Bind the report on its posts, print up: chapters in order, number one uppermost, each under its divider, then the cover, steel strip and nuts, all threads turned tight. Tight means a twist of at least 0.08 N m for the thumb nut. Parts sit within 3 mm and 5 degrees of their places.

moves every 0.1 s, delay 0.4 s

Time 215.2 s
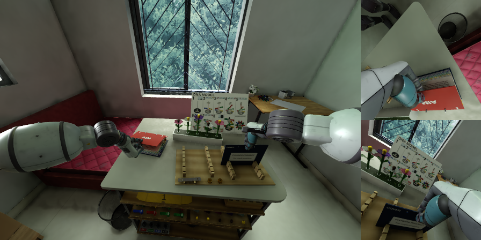C532 R582603357503599510528489595000t521547654i525568655m509555593e664534254 L442622383523537590474413542000t519451652i525432655m509444579e346552273 E500532

R500499501t502511496i502492497m500500496
R500495501m500500496 L500500498499500500500i500501500
R500489500t502511497m500500496 L499500496496500501500
R500478500t502513496i501490496m500500496e500491497 L498500494493500502500
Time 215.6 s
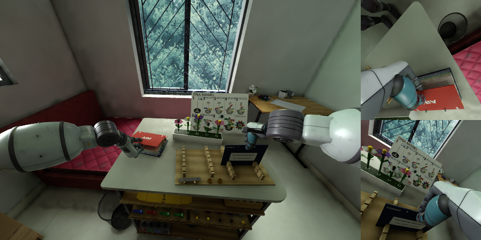C532 R582603356503599510528489596000t521548653i525566655m509554590e664534254 L442622383523537590474413542000t520456652i525429654m509444579e346552273 E500532

R500468500t502514495i501488495m500500496e500488496 L498501491491500502500e503492505
R500458500t502514495i502486495m500500496e500489497 L498501490490499502500
R500450500m500501497e500485496 L498499491490500503500t500502500i499497500m500500502
R500445500e499482497 L498502492491500503500t501505501i499495501m500502508
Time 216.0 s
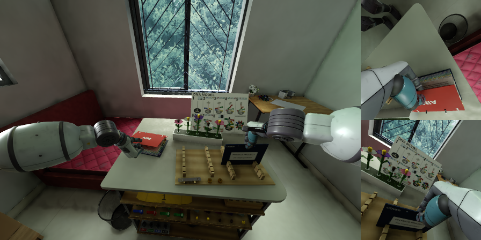C532 R582601356503599510528489595000t521549653i526567655m509554585e664534253 L442622382523539589475414544000t520455652i525428654m509444579e346552273 E500532

R498442500m500501499 L498499494493500502500i499495501m500501505
R495444502499502501500 L499489497t501504501i499497500m500501508
R490454503497504503500 L500484498m500500507
R478467509494509505500e482475529 L500474501501502498500m500500506
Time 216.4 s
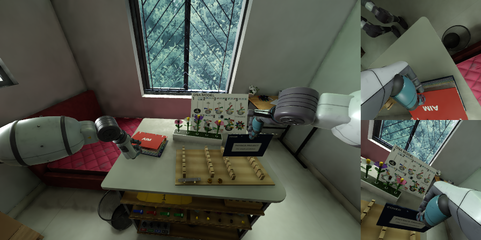C532 R582584357503599511528489595000t521550653i526567655m509555580e664528252 L441624378521552583478420556000t520456652i525428654m509444579e347549275 E500532

R466481514492515508500e472470542 L501469502503505496500
R455492518490520510500e465472550 L502474503508510492500m500500502
R450500519488522511500e459476553 L504482504512514487500
R449503519487522511500e457482551 L505488505515518484500
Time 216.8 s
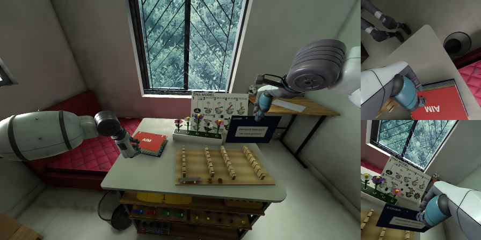C532 R580560357501600509531491595000t521550653i526567655m509556579e662521254 L441620376520557579479423561006t521460653i524423655m509446589e347547276 E500532

R450502518488522511500e458488546 L506489506517520482500
R453502517489521511500e460492540 L505491506517519483500
R457502516490519511500e463495534 L505492506517518484500
R459502515490518510500e466499530 L506493507516518485500
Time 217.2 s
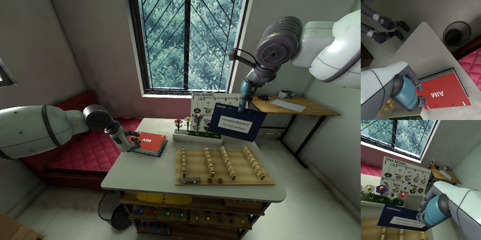C532 R562556363487599495555511583000t521550653i526567655m509556579e647509275 L443608377537546581478420556006t521461653i523423655m509446593e343546269 E500532

R459503514490518510500e466500528 L507493507516518485500
R458503515490519510500 L507493508516518484500
R454503516489521511500t503514495 L508492509517519483500
R451503517489522512500e464507525 L509491510518520483500
